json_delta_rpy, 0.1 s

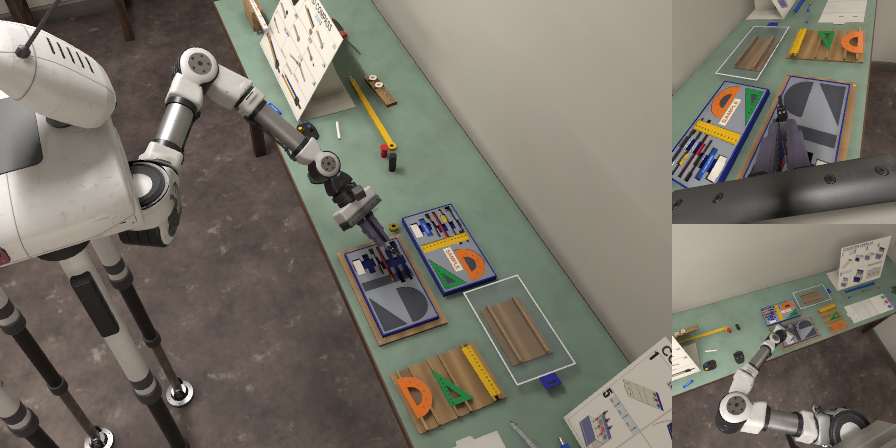R 740 -75 906, 37 -72 -59, -89 -46 0, 9. Base. Camera 290 -951 2186, 22 59 -78, 93 -37 -1

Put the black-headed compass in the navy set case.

{"arm": {"grip": 0.07}, "base": {"forward": 0.2, "left": 9.8, "turn_left": -0.6}}
